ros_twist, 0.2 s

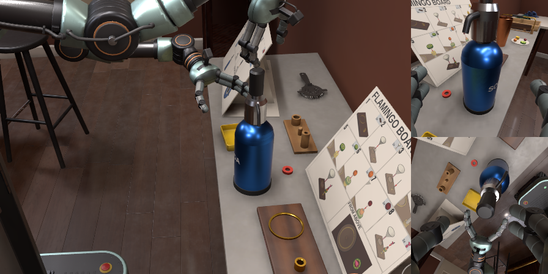R 681 -90 410, 6 27 -96, -76 -61 -22, 72, tips 0 -45 146, 12 43 147, -12 43 147. L 606 53 199, 48 -84 -26, -87 -50 0, 125, tips 0 72 146, 12 -71 147, -12 -71 147. Base. Camera 526 -953 815, 2 81 -59, 100 -4 -3

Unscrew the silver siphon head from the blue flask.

right_twist: {linear: {x: -0.029, y: 0.092, z: -0.007}, angular: {x: -0.74, y: 0.29, z: -0.62}}
right_gripper: {position: 0.072}
right_thumb: {thumb_x: 0.000, thumb_y: 0.000, thumb_z: 0.000}
right_index: {index_x: 0.000, index_y: 0.000, index_z: 0.000}
right_middle: {middle_x: 0.000, middle_y: 0.000, middle_z: 0.000}
left_twist: {linear: {x: 0.037, y: -0.064, z: 0.020}, angular: {x: 0.00, y: 0.00, z: -0.11}}
left_gripper: {position: 0.126}
left_thumb: {thumb_x: 0.000, thumb_y: 0.000, thumb_z: 0.000}
left_index: {index_x: 0.000, index_y: 0.000, index_z: 0.000}
left_middle: {middle_x: 0.000, middle_y: 0.000, middle_z: 0.000}
cmd_vel: {linear: {x: 0.000, y: 0.000}, angular: {z: 0.00}}
